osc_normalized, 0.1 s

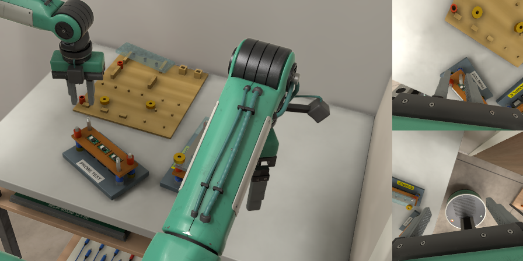R 578 10 301, 0 0 -100, 0 -100 0, 110. L 303 438 131, 0 -1 -100, 99 -15 0, 29. Base. Camera 384 -531 917, 14 72 -68, 99 -15 5

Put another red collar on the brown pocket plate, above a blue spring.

[0.000, 0.000, 0.000, 0.000, 0.000, 0.000, -1.00, 0.052, 0.159, -0.031, -0.001, 0.004, -0.001, 0.48, 0.000, 0.000, 0.000]
